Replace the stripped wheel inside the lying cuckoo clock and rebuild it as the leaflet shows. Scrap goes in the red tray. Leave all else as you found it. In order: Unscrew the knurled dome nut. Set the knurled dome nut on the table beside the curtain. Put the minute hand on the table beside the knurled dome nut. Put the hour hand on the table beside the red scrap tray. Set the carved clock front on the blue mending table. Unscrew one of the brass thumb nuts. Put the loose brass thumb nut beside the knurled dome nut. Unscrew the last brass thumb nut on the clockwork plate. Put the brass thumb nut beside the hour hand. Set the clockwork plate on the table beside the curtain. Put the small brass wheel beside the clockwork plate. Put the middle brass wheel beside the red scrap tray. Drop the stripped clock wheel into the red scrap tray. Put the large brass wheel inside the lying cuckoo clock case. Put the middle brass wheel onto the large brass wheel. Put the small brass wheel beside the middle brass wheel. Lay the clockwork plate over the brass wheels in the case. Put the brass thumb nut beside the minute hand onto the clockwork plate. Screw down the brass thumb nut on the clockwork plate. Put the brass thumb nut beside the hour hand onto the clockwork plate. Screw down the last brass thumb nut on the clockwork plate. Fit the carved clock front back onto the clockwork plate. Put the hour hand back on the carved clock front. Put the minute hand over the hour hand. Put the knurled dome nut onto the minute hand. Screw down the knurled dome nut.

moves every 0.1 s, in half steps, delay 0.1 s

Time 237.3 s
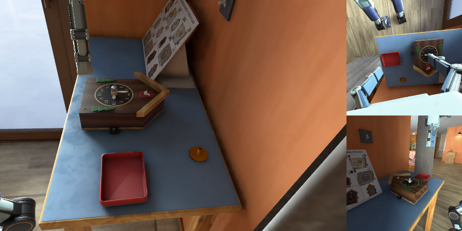C542 R461563362500600500468500595138e390464318

hold
R500502500
R498506501498502501500
R496516501493504502500
R493526502486506505500
R491536504482508506500e536510520
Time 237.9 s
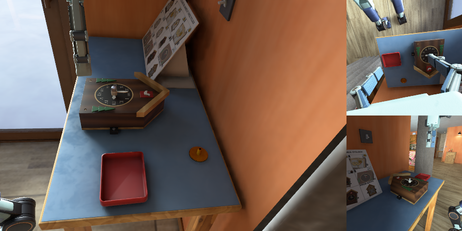C542 R460565362499600496470503595138e392465321

R491544504480510505500e544514522
R489550503478512505500e551518526
R486554507474514504500e559524528
R485558509472516503500e567530528
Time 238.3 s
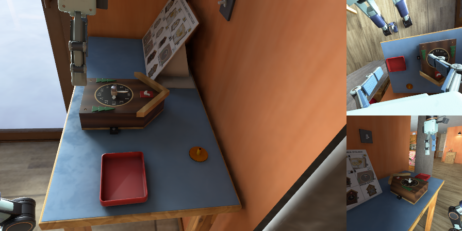C542 R458575363494598480478518596138e404469326

R484562512475516500500e573536528
R485562517476516496500e577542522
R488560524479518492500e580550519
R487558532484520490500e583556514
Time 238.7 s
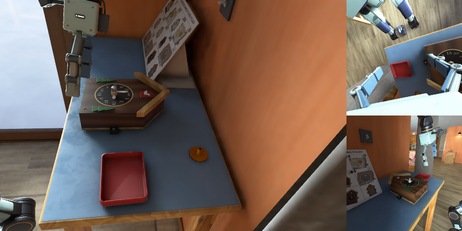C542 R455589366491592463490536593138e421478331

R490554539490520485500e583560505
R493548544496522482500e579566498
R494542552503526482500e577570491
R499532558509530482500e572572484
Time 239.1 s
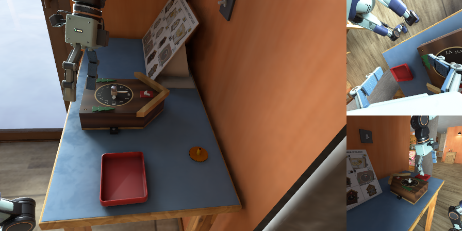C542 R453600375495590458510543590138e438493332

R505524561515534481500e568574477
R508514562520538480500e561576473
R515504560522542481500e556576469
R521496555523544485500e548572467
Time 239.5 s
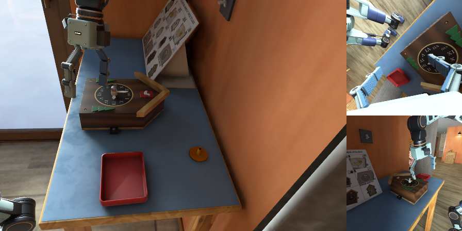C542 R454604389498595469539529587138e452509326

R528490551524546488500e540568467
R530486543523546490500e533564467
R532482535523544492500e527558468
R532482527520540493500e520548470
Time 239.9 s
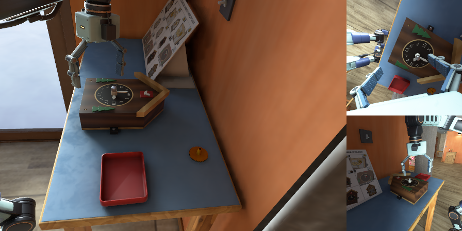C542 R460601399499599487570510571138e460523320

R530484518516534496500e516544477
R526486513513528497500e511532480
R518490509509520498500e507524487
R512494503504510499500e504514493
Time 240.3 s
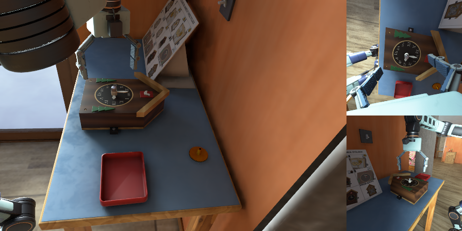C542 R466598403500600499585501552138e462531316

hold
hold
hold
R499520502500500500460
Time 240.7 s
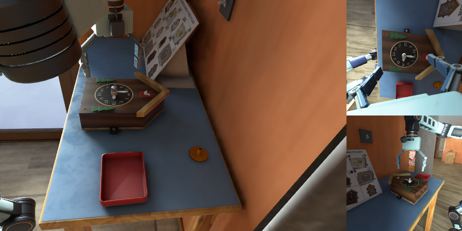C542 R467597403500600500587500550138e462531315

R501538502500500500460
R501544502500500500460e505526503
R501540502500500500460
R501534502500500500460
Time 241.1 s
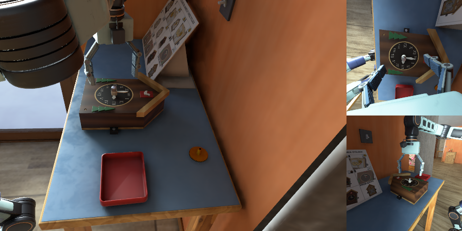C542 R467605404500600500587500550106e463536316

R500524500500500500460
R500512500501500498460
R500504500501500498460
R500500500500500500472
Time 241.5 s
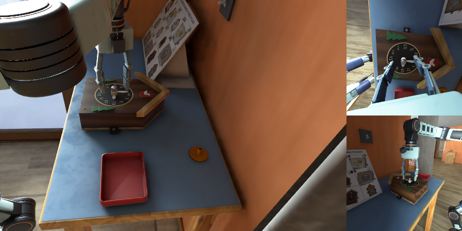C542 R468609404500600500587500550048e463537316

R501500498500500500460
hold
hold
hold
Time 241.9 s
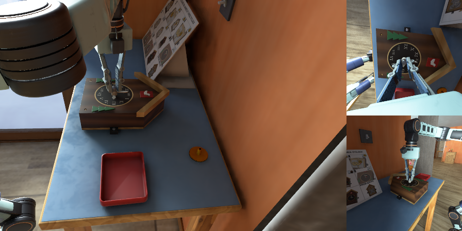C542 R467609404500600500587500550016e463537316

hold
hold
R504498501502478501500
R504498501502450501500e502510499
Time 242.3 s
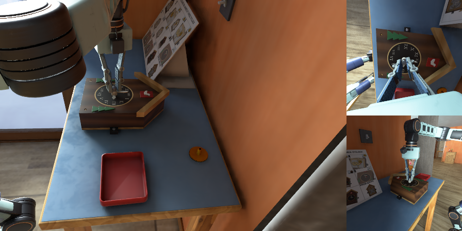C542 R467609404500600500586500552015e463537315

R504498501500422500500
R504498501500400500500e502514501
R504498501500390500500
R504498501500388500500e502514501
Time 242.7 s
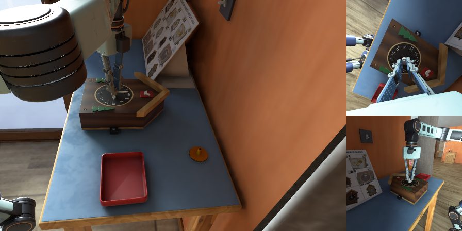C542 R467609404500600500539500592015e464539315

R502498501500390500500
R502498501500390500500e501512502
R502498501500388500500
R502498501500388500500e501508504
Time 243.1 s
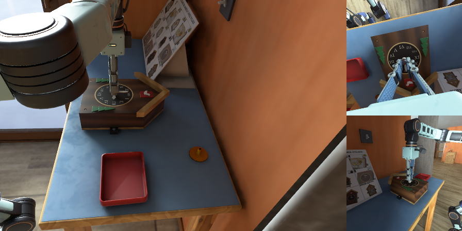C542 R467609404500600500458500591015e464542315

R502498501500390500500e501512502
R502498501499390502500
R502498501499390502500e500506500
R502498501500392500500e501510498
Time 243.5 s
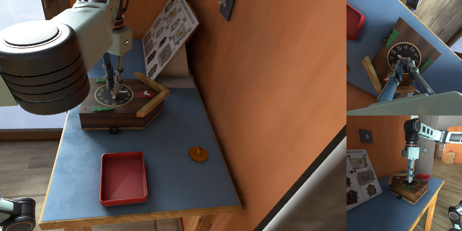C542 R467609404500600500404500529015e464544316

R502498501500390500500e501508498
R502498499500388500500e501508502
R502498499500390500500
R502498499500392500500e501506498
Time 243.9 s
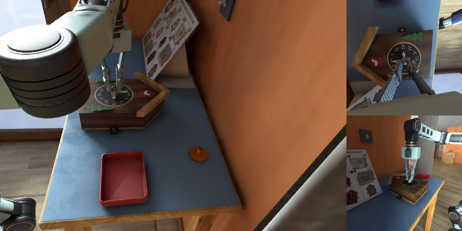C542 R467609404500600500415500448015e465545316

R504498501500392500500
R504498501499390502500e500506500
R504498501500390500500e500506500
R504498501500390500500e500504500
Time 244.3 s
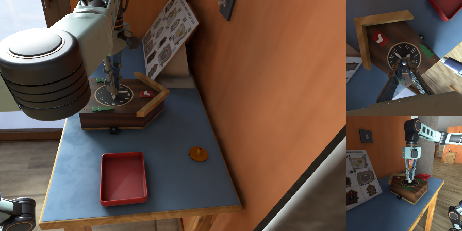C542 R467609404499600500480500402015e465547316

R504498501500390500500e501506498
R504498501500392500500
R504498501500412500500e500502500
R502498501500442500515
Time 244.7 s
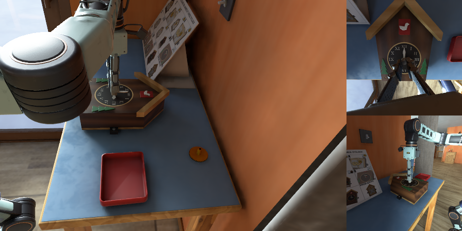C542 R467609404500600500557500418015e465547316

R502498501500490500512
R502500501501536498500e500500500
R500502500501574498500
R500500500502600501500e500496500
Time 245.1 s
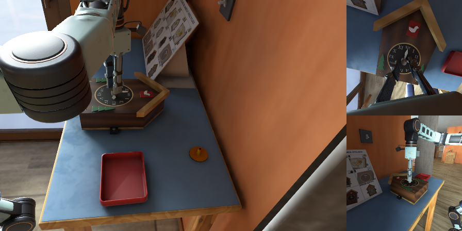C542 R467609404500600500553500415027e465547316

R500498500502608501500e500496500
R500500500500610500500e500498500
R500500500500610500500
R500500500500610500500e500498500
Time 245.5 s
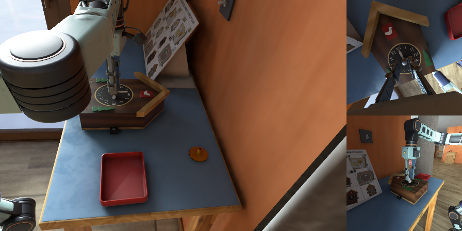C542 R467609404500600500475500403027e465546316

R500500500500610500500
R499500502500610500500e499496502
R500500500500610500500
R500500500500612500500e499494502
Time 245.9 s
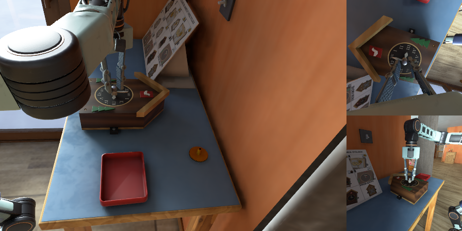C542 R467609404500600500412500453027e464545315

R501500498500612500500e500498500
R500500500500610500500
R500500500500610500500e499494502
R500500500500610500500
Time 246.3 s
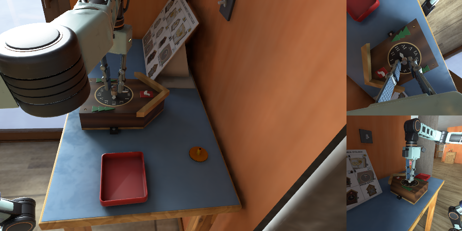C542 R467609404500600500406500534027e464543315

R500500500500610500500e499494502
R500498500500610500500
R498500499500610500500e499494502
R500500500500610500500
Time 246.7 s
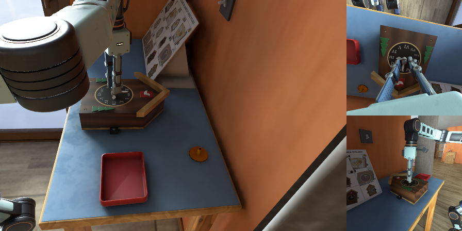C542 R467609404500600500463500593027e464541315

R500500500501610498500e499490498
R500500500501610498500e499490498
R500500500500610500500e499492498
R500500500500606500500
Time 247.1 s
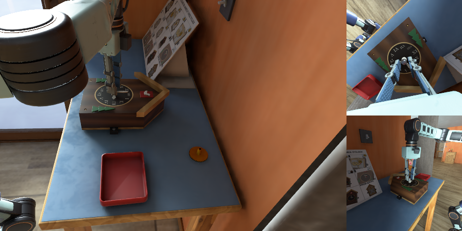C542 R467609404500600500535500594027e464539315

R500500500500586500500e499492498
R500500500500558500473
R500500500500510500500
R500500500500462500500e501506502
